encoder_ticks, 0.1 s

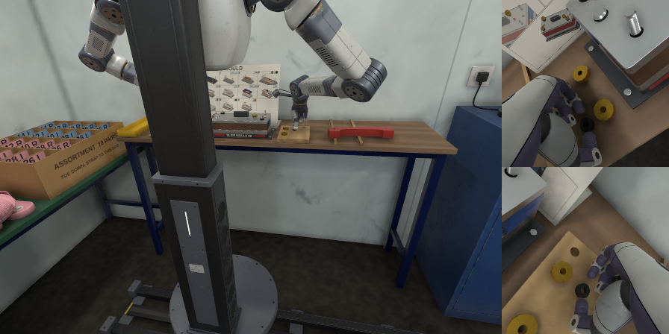R joints 15 46 -43 102 25 -59 39, 476 -251 839, -14 -2 -99, 99 10 -14, 18, tips 17 25 106, 17 72 108, 7 43 73, -10 40 62, -21 40 57. L joints 50 54 -103 112 12 -55 87, 402 209 824, -14 1 -99, -99 8 14, 17, tips 17 -24 106, 17 -69 108, 6 -44 73, -10 -41 62, -22 -39 58. Torso joints 841. Base. Camera -680 -310 1234, 87 21 -45, 21 -98 -5
2215,2566,1558,3210,2332,1381,2493,18,17,25,106,17,72,108,7,43,73,-10,40,62,-21,40,57,2619,2658,873,3323,2187,1426,3037,17,17,-24,106,17,-69,108,6,-44,73,-10,-41,62,-22,-39,58,841,0,0,2048

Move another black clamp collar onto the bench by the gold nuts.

2235,2599,1570,3270,2378,1337,2475,19,17,24,106,17,71,108,7,43,74,-10,40,64,-21,39,59,2661,2697,881,3392,2237,1407,2982,18,17,-23,107,17,-70,108,6,-44,74,-10,-40,63,-21,-39,59,842,0,0,2048
